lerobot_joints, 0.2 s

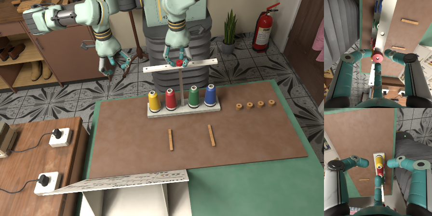R joints 102 62 -83 133 -116 122 66, 349 -275 300, 0 0 -100, -80 59 0, 46, tips 0 -31 132, 27 16 132, -26 16 133. L joints 123 9 -107 116 -87 79 114, 356 -17 301, 0 0 -100, 77 64 0, 36, tips 0 26 147, 22 -13 147, -22 -13 147. Torso joints 420. Base. Camera 1073 -63 878, -64 -5 -76, 6 99 -12
{"right_j1.pos": 101.9, "right_j2.pos": 62.1, "right_j3.pos": -83.3, "right_j4.pos": 132.6, "right_j5.pos": -116.3, "right_j6.pos": 122.2, "right_j7.pos": 66.4, "right_grip.pos": 32, "right_thumb_x.pos": 0.0, "right_thumb_y.pos": -30.9, "right_thumb_z.pos": 132.3, "right_index_x.pos": 26.5, "right_index_y.pos": 15.7, "right_index_z.pos": 132.4, "right_middle_x.pos": -26.4, "right_middle_y.pos": 15.7, "right_middle_z.pos": 132.6, "left_j1.pos": 122.6, "left_j2.pos": 9.5, "left_j3.pos": -107.4, "left_j4.pos": 116.2, "left_j5.pos": -87.0, "left_j6.pos": 79.3, "left_j7.pos": 114.0, "left_grip.pos": 25, "left_thumb_x.pos": 0.0, "left_thumb_y.pos": 25.8, "left_thumb_z.pos": 146.6, "left_index_x.pos": 22.3, "left_index_y.pos": -12.8, "left_index_z.pos": 146.7, "left_middle_x.pos": -22.4, "left_middle_y.pos": -13.5, "left_middle_z.pos": 147.1, "t1.pos": 419.9, "forward.pos": 0.0, "left.pos": 0.0, "turn_left.pos": 0.0}

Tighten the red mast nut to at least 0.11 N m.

{"right_j1.pos": 101.8, "right_j2.pos": 62.1, "right_j3.pos": -83.4, "right_j4.pos": 132.7, "right_j5.pos": -116.3, "right_j6.pos": 122.1, "right_j7.pos": 66.4, "right_grip.pos": 32, "right_thumb_x.pos": 0.0, "right_thumb_y.pos": -31.3, "right_thumb_z.pos": 132.9, "right_index_x.pos": 27.1, "right_index_y.pos": 16.3, "right_index_z.pos": 132.1, "right_middle_x.pos": -26.6, "right_middle_y.pos": 16.0, "right_middle_z.pos": 132.2, "left_j1.pos": 123.4, "left_j2.pos": 9.2, "left_j3.pos": -108.4, "left_j4.pos": 116.2, "left_j5.pos": -86.1, "left_j6.pos": 78.2, "left_j7.pos": 151.4, "left_grip.pos": 25, "left_thumb_x.pos": 0.0, "left_thumb_y.pos": 24.9, "left_thumb_z.pos": 146.6, "left_index_x.pos": 22.1, "left_index_y.pos": -12.5, "left_index_z.pos": 146.7, "left_middle_x.pos": -22.1, "left_middle_y.pos": -12.9, "left_middle_z.pos": 147.1, "t1.pos": 420.3, "forward.pos": 0.0, "left.pos": 0.0, "turn_left.pos": 0.0}
